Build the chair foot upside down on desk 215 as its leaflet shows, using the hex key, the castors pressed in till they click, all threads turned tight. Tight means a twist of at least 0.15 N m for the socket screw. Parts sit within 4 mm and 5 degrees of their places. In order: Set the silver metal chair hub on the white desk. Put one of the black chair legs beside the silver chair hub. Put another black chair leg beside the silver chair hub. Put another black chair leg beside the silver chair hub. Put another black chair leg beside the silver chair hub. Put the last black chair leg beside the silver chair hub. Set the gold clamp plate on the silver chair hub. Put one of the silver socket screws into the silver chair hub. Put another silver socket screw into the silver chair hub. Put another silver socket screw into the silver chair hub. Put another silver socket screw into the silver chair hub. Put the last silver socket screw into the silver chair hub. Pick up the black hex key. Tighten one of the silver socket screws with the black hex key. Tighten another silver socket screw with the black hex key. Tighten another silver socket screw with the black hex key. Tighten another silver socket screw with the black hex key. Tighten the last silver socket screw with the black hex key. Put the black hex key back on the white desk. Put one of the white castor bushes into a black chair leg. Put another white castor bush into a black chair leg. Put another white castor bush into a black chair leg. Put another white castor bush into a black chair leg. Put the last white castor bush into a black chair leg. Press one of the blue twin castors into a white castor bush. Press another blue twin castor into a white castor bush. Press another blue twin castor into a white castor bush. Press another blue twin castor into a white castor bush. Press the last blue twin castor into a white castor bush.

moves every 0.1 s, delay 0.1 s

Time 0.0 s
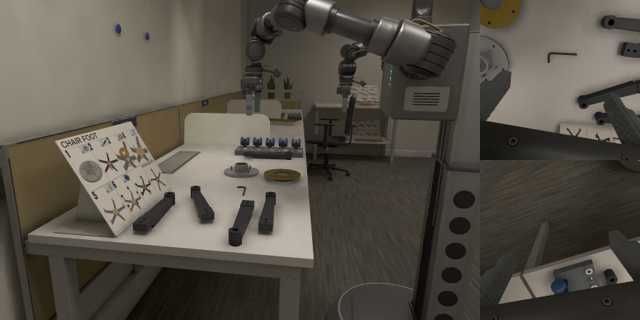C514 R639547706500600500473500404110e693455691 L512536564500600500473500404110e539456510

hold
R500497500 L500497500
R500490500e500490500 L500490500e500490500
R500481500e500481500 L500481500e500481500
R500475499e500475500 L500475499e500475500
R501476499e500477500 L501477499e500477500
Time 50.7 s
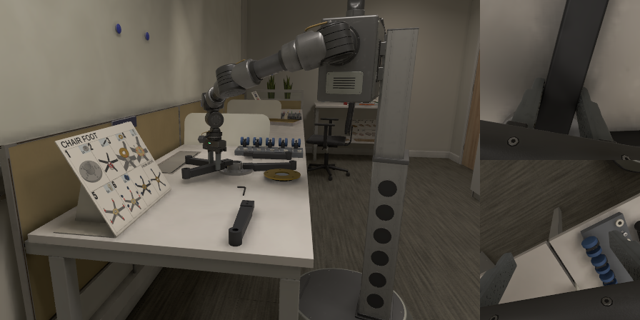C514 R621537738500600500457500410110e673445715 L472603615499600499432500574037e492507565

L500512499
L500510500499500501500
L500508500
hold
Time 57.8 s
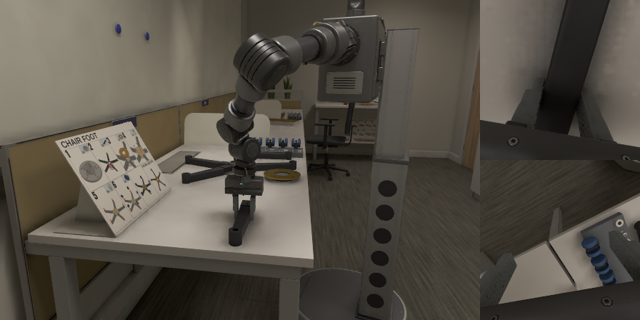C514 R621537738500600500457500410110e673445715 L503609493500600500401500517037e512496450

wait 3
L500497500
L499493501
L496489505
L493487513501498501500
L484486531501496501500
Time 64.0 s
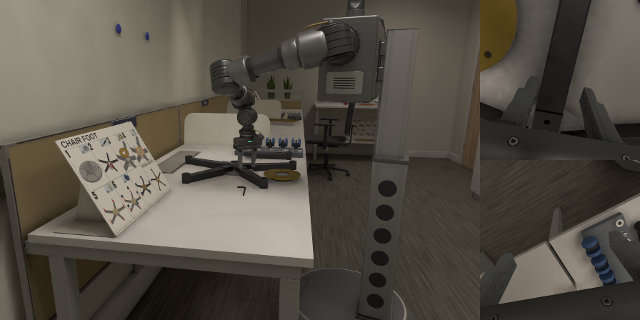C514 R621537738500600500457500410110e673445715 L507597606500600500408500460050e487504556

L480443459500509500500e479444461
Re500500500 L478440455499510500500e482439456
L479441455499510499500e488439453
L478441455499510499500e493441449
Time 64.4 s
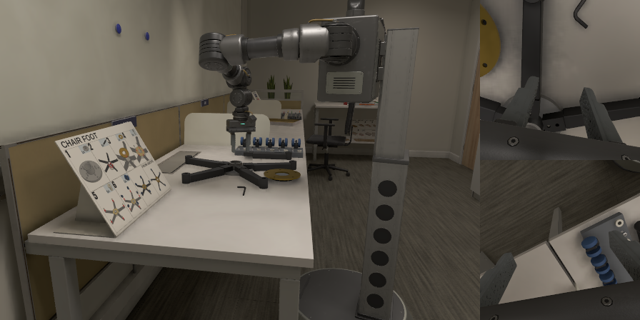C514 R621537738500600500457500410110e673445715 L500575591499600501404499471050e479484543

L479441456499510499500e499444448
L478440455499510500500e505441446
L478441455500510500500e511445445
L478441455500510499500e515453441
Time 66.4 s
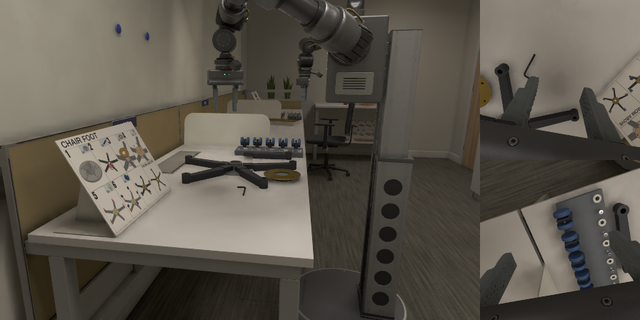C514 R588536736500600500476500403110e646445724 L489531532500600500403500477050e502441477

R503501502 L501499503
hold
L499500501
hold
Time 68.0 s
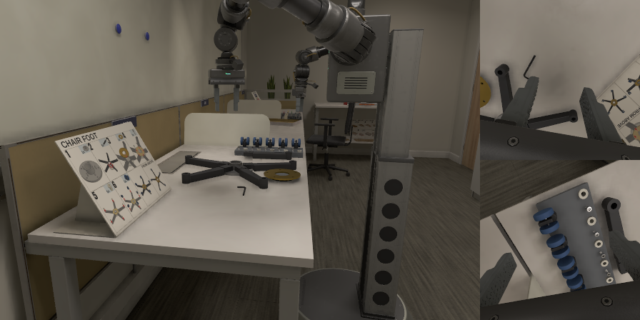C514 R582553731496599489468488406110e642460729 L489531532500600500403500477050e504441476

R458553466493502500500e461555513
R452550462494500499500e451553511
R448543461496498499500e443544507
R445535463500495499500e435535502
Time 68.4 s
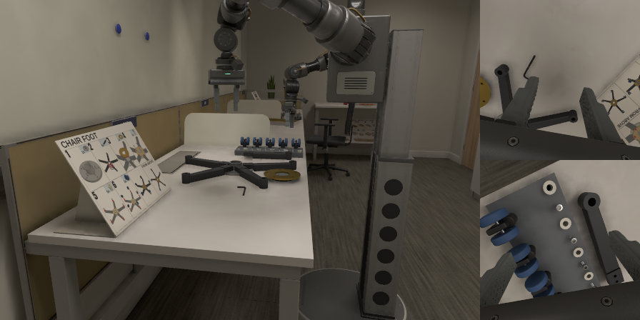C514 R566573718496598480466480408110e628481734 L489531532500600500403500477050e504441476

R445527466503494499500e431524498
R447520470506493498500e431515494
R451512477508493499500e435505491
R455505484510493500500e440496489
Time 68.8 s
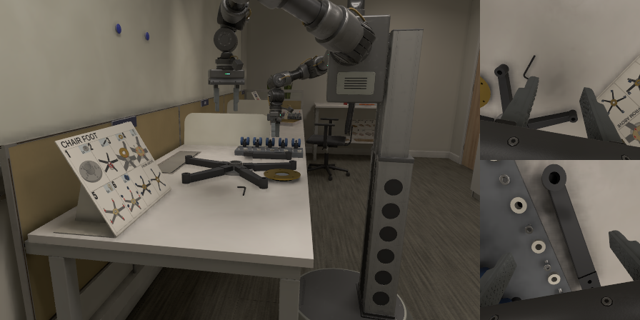C514 R546583706500599484473484405110e603491734 L489531532500600500403500477050e504441476

R461500490510493500500e449493488
R468497495510494500500e457490488
R476496498508496500500e468490490
R484497500506498501500e479491493
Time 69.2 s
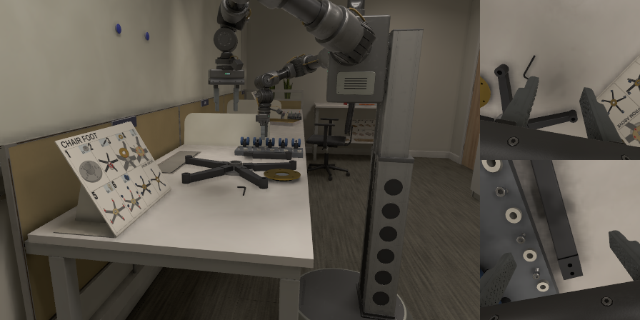C514 R532583703501600496481496402110e582490729 L489531532500600500403500477050e504441476

R492498500503499501500e491495497
Re497498499
hold
hold
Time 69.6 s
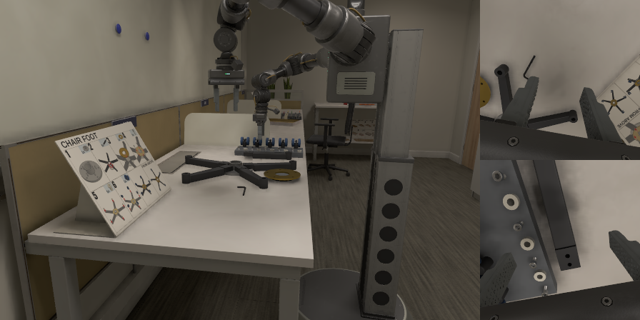C514 R529583703500600500483500402110e577487728 L489531532500600500403500477050e504441476

hold
R500512500500500500460
R500524500500500500460
R500532500500500500460
R499530499500499500460
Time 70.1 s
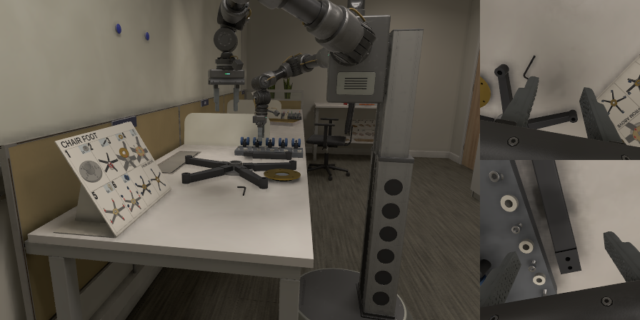C514 R529587703500600500483500402091e576489727 L489531531500600500403500477050e504441476

R500521500500499500468
R500509500500500500500
hold
hold
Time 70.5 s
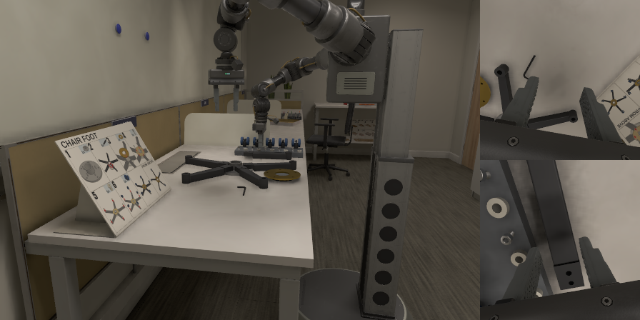C514 R529595703500600500483500401045e575494726 L489531532500600500403500477050e504441476

hold
R500500500
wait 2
R500512500
R500525500
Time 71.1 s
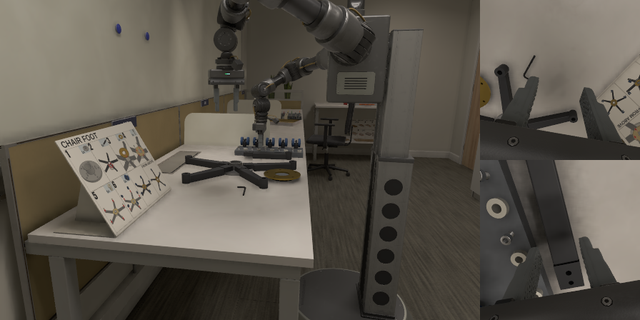C514 R528595702500600500483500401045e575494726 L489531532500600500403500477050e504441476

R501535500
R501535500
R500525500
R500513500
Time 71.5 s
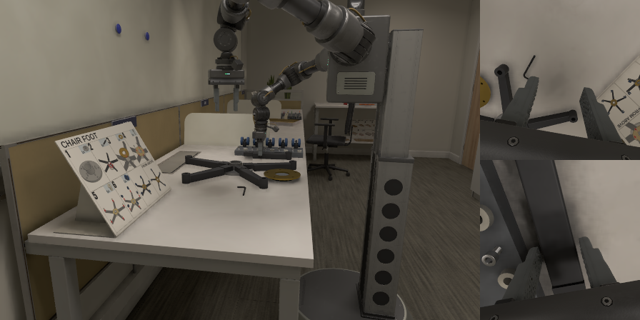C514 R529607702501600500483500401045e573500724 L489531532500600500403500477050e504441476

hold
hold
hold
R500500500500500500460
R500500500500500500460
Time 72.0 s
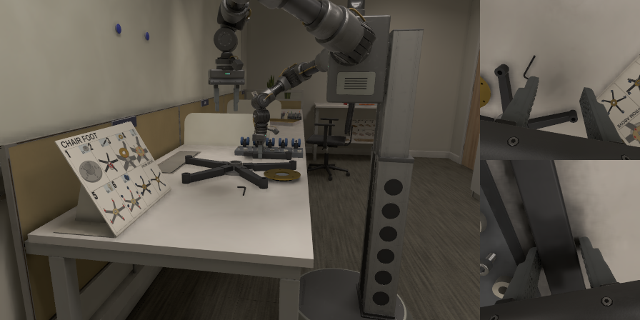C514 R529609702500600500483500401045e573502723 L489531532500600500403500477050e504441476

R500500500500500500460
R500500500500500500463
hold
hold
hold
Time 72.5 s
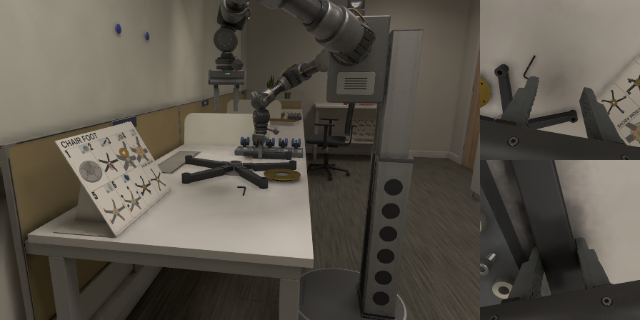C514 R529609703500600500483500401037e573502723 L489531532500600500403500477050e504441476

hold
R500496500
R499492499500499500500
R496488496500495500500
R489486490499489500500
R476482478497476501500e478489491
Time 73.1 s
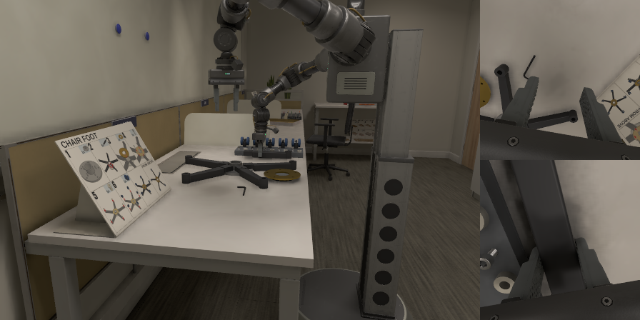C514 R528607702500600500485500401037e573501723 L489531532500600500403500477050e504441476

R462480468495464501500e466487484
R451480459494455503500e457487477
R448482456495452504500
R447483455495450505500
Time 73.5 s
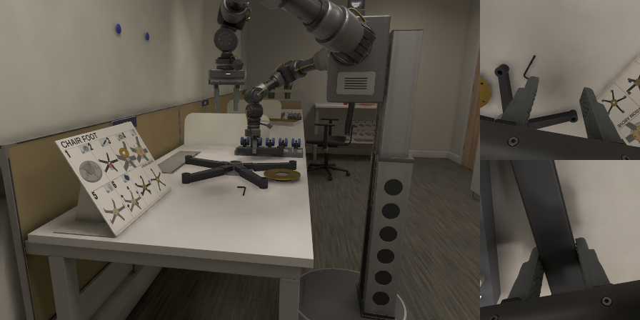C514 R516601692499600494526495404037e562497718 L489531532500600500403500477050e504441476

R448483455495450506500
R449483456495451507500
R450484458496453508500e461486460
R457486463496459508500
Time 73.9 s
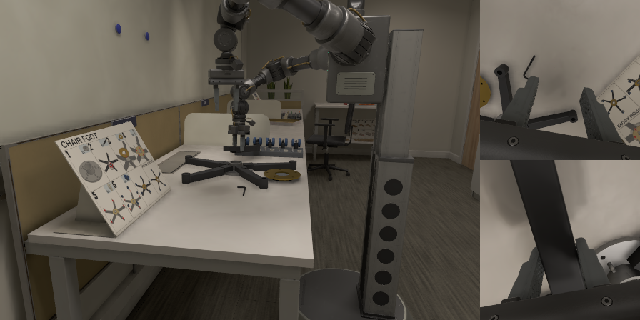C514 R496595675498599486579493440037e546494706 L489531532500600500403500477050e504441476

R467489472498469507500
R482494484499482504500
hold
hold
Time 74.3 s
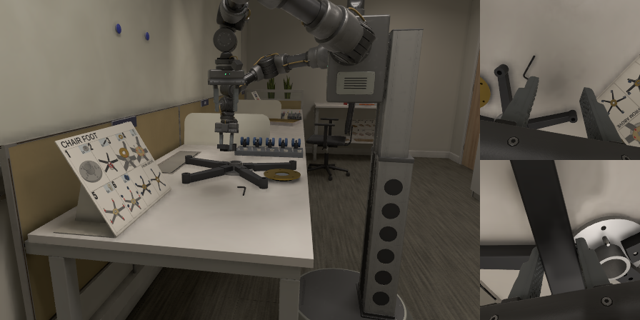C514 R482591664496598481598500480037e536491694 L489531531500600500403500477050e504441476

R501498501
hold
hold
R509502502503500499500
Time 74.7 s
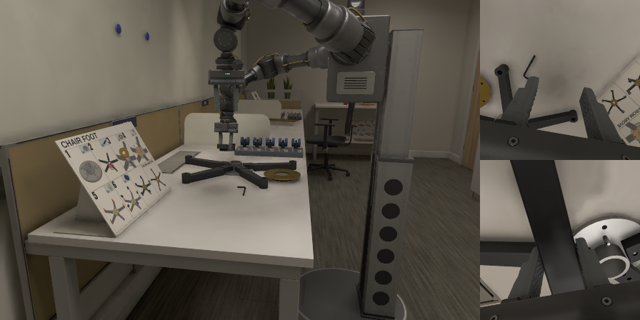C514 R482591664496598480598500481037e536490694 L489531532500600500403500477050e504441476

R519505504506500499500
R531508507509500498500
R538510508511500498500
R537513508511500498500
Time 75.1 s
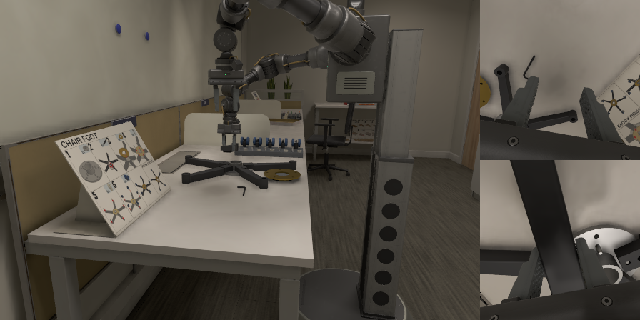C514 R488593665497599487598500481037e537490696 L489531532500600500403500477050e504441476

R532515507509500498500
R521516505506500499500
R512517503504500499500
R505515500e498508495
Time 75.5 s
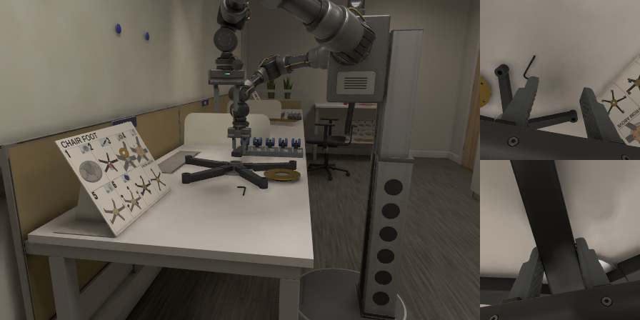C514 R500598668500600498598500481037e540493699 L489531532500600500403500477050e504441476

R501511500e497505495
R500508500e499505497
R500509500e499506497
R501511499e499507496
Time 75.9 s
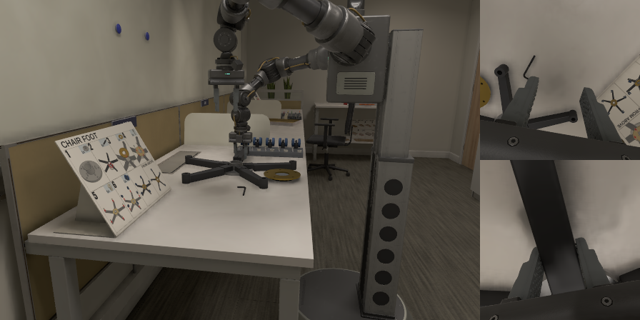C514 R501604668500600500598500481037e539496697 L489531532500600500403500477050e504441476

R501513500e499508496
R500510500e499507496
R500506500e499505497
R500502500e499502498
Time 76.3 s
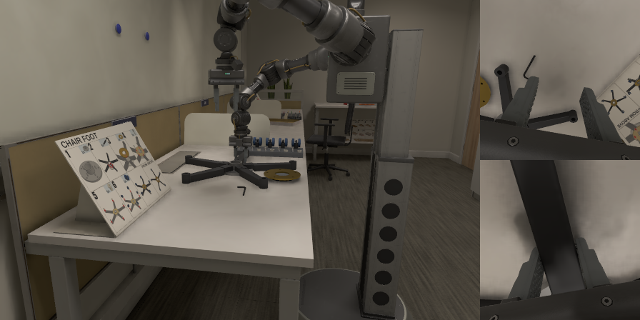C514 R501608668500600500598500481037e539499696 L489531532500600500403500477050e504441476

hold
hold
hold
R500500500500500500513
hold
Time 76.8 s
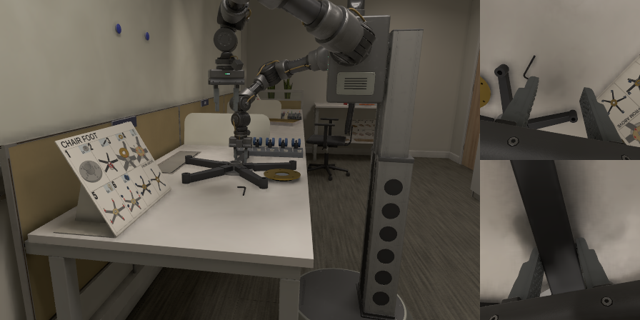C514 R501609668500600500598500481037e539499695 L489531532500600500403500477050e504441476

hold
R501500500
R501498500
R501486501
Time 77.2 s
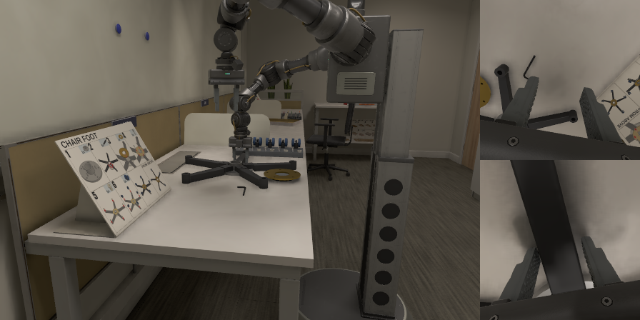C514 R501609668500600500598500481050e539500695 L489531532500600500403500477050e504441476

R501472499
R503463494
R509465484500501500482
R521474467500502500500e497483500
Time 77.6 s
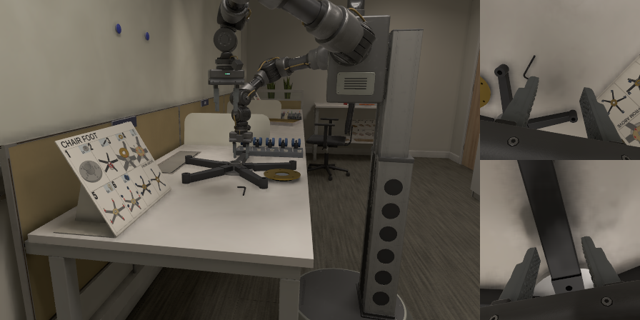C514 R502601667500600500598500481050e539494698 L489531532500600500403500477050e504441476

R532482450
R540491440500503499500
R543496438500503499500
R544500439500503499500
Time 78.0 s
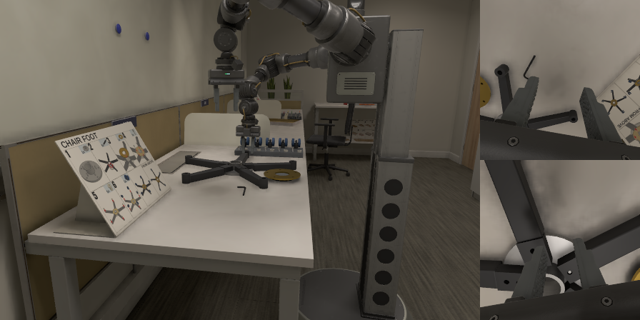C514 R512593651499600500598501478032e537490696 L489531532500600500403500477050e504441476

R545500440500503500500e480514463
R547501442e479515455
R547502444500503500500e479515449
R546506447e482519445
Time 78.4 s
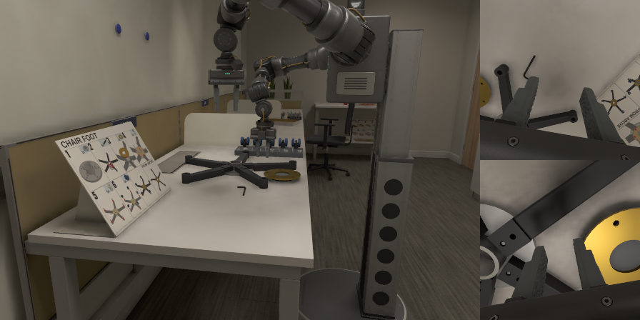C514 R529593629499600500597501474032e530496682 L489531532500600500403500477050e504441476

R542510452500503499500e486521446
R532516466
R520520479
R509516492
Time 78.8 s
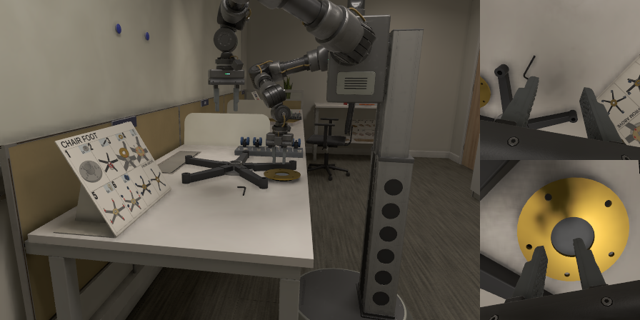C514 R544596611500600500596500471032e524503663 L489531531500600500403500477050e504441476

R503508497
hold
hold
hold
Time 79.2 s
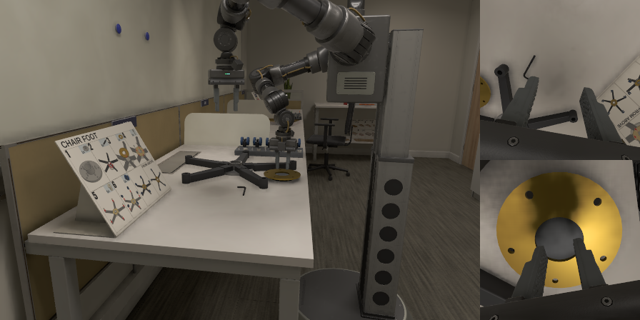C514 R546600608500600500596500471032e525508660 L489531532500600500403500477050e504441476

R500507501
R500514501
R500517501
R500513500
